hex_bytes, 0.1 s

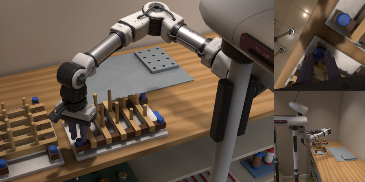R -179 775 876, 0 100 0, -93 0 37, 23. Base. Camera 855, 0 57 82, 100 0 0

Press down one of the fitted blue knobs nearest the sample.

800800800800800800BC7800800800
